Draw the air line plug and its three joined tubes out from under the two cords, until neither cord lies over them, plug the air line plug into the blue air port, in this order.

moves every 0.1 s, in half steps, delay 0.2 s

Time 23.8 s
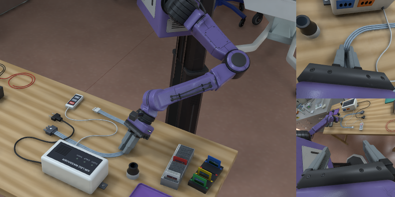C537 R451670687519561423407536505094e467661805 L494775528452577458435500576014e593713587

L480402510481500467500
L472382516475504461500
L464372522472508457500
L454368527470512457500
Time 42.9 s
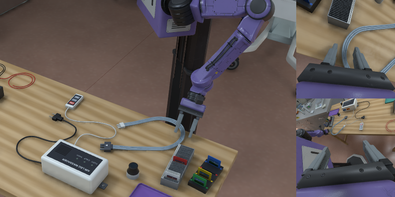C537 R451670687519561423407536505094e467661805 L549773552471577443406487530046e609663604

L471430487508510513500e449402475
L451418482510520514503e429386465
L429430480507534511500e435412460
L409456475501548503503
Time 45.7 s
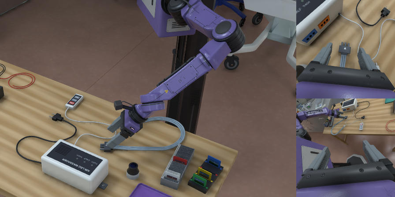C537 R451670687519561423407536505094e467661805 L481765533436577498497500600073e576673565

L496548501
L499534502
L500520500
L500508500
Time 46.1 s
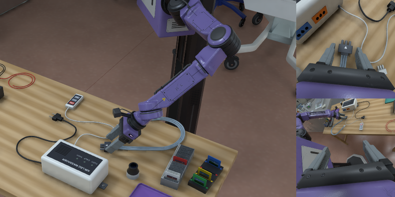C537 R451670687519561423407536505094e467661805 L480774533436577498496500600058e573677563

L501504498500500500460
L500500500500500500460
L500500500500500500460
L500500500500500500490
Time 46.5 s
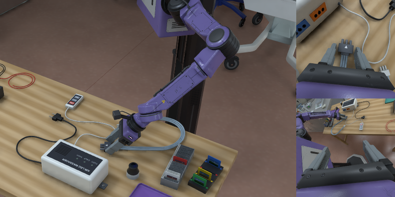C537 R451670687519561423407536505094e467661805 L480775533436577498496500600041e572678563

L500500500500500500490
L500500500500500500490
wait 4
L501496498500494500500
L502494494500486500500
L504488489500474500500
L505480483500464500500
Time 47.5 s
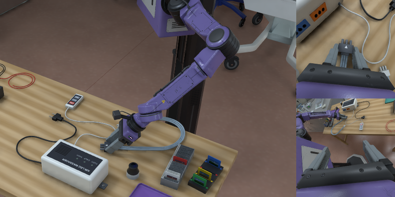C537 R451670687519561423407536505094e467661805 L480775533436577497495500600041e572678563

L512478476498462499500
L509480478497468501500
L498486493499478502500e433428491
L491492503501484503500e425434493
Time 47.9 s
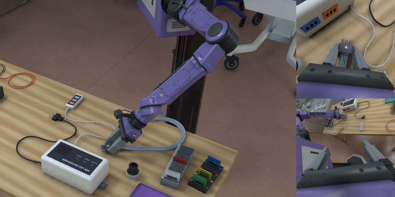C537 R451670687519561423407536505094e467661805 L482773530438577485478501597041e571672563

L492494506502486501500e424442495
L493496502502486501500e423446499
L495492494503478499500
L499488485501466498500e410446507
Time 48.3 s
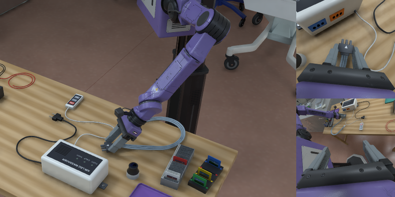C537 R451670687519561423407536505094e467661805 L481771530439576480468500595041e561662562

L498486479501456498500e406448512
L498488472501450498500e412456514
L500490468498450499500e434474510
L499492464498450499500e485500500
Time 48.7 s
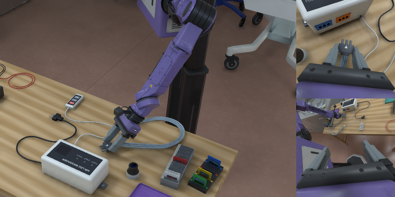C537 R451670687519561423407536505094e467661805 L480769527443577470453499588041e549654562

L501494463498450499500e542532488
L502496461500450500500e582562480
L503500463503450499500e591582478
L502502467503450497500e575586482
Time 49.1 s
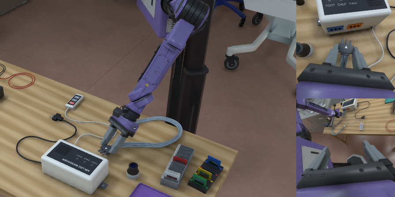C537 R451670687519561423407536505094e467661805 L480768522453576456432500573041e543652563

L500504473503456497500e555584486
L498504480503464497500e535568490
L498502487501474498500e521548494
L501500492e509530497
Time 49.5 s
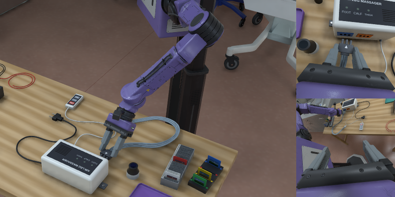C537 R451670687519561423407536505094e467661805 L480768516465577446416500554041e555664560

Le509518499
hold
hold
hold
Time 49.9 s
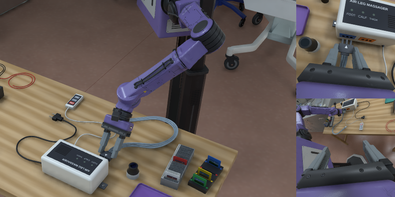C537 R451670687519561423407536505094e467662805 L480768515471577443411500547041e558670559

hold
L500500500
hold
hold
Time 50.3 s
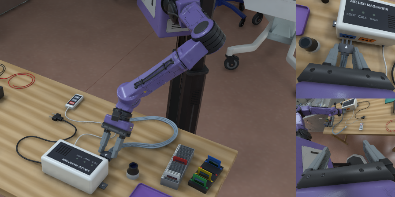C537 R451670687519561423407536505094e467661805 L480768515471577443411500546041e559671559

hold
L497500495502500501500
L494500492
L493500487
L492500487
L493500487e504520499
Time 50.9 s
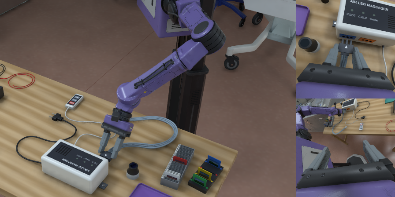C537 R451670687519561423407536505094e467661805 L480768514471577444411500546041e559671559

L493500489e511524499
Le506516500
hold
hold
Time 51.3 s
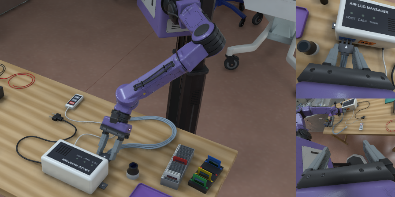C537 R451670687519561423407536505094e467662805 L479768513471577444411500546041e559674559

hold
hold
L499500497
L496500492
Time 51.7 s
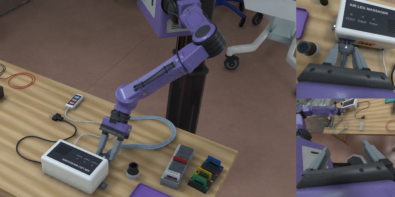C537 R451670687519561423407536505094e467662805 L479768512471577444411500546041e560675559

L493500487
L491502482
L490502480e503526499
L488502477e503530499
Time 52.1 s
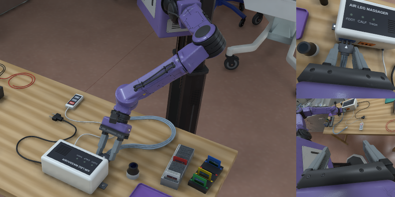C537 R451670687519561423407536505094e467662805 L478768512471578444411500546041e560675559

L488504477e506528500
L487504475e503530499
L487504475
hold
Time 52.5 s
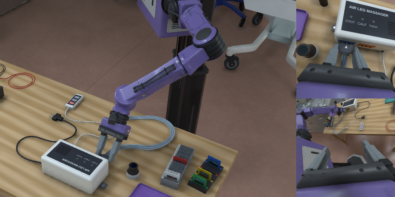C537 R451670688519561423407536505094e467662805 L478768511471578445411500546041e560678559

hold
L493504487
L498502493
L499502497
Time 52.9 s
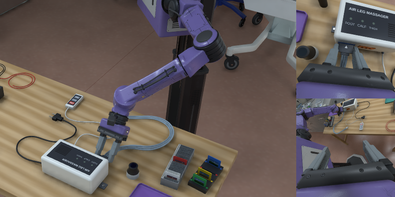C537 R452670688519561423407536505094e467661805 L477768509471578445411500546041e560680559

L501502503
hold
L501500504500500500500
hold
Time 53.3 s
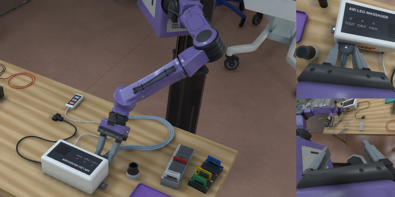C537 R451670687519561423407536505094e467661805 L477768509471578444411500546041e560679559

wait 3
L499500502502500501529
Le504512499
L500500500
L499498502
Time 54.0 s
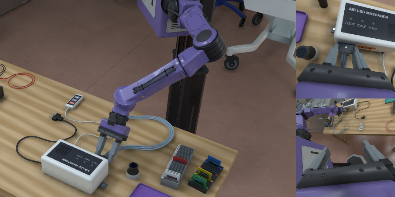C537 R451670687519561423407536505094e467661805 L477768509471577444411500546041e561678559

L502484507
L508462515
L517432533e527444513
L526408550e541426522
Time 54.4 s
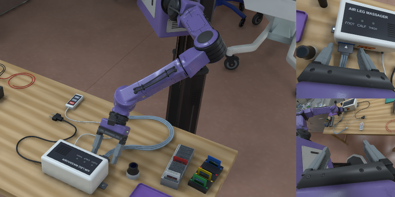C537 R451670687519561423407536505094e467661805 L477768510470578444411499546070e561679559

L534394565e549410532
L538392571e551404539
L536410564
L528430551
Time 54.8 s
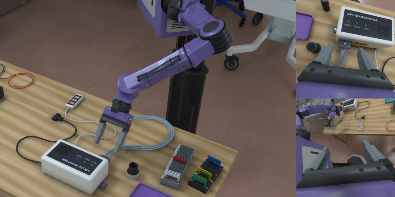C537 R451670687519561423407536505094e467661805 L480756515470577444411499546070e566669562

L517458533
hold
hold
hold
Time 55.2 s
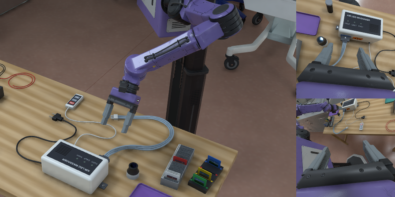C537 R451670687519561423407536505094e467661805 L485744524470577444411499546070e572658567

hold
hold
hold
hold
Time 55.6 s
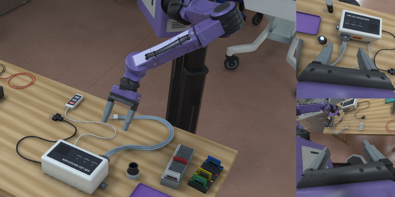C537 R451670687519561423407536505094e467661805 L485743525470578444411499546070e573658567

hold
hold
hold
hold
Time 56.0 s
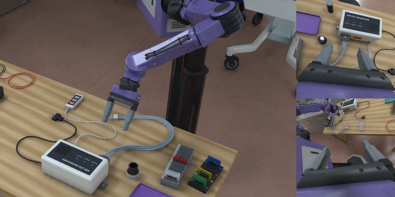C537 R451670687519561423407536505094e467661805 L485743525470578444411499546070e573658567

hold
hold
hold
hold
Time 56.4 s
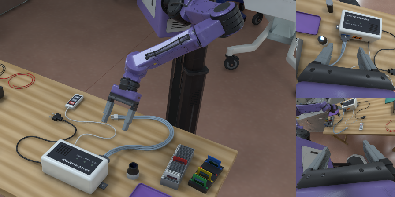C537 R451670687519561423407536505094e467661805 L485743525470578444411499546070e573658567

done
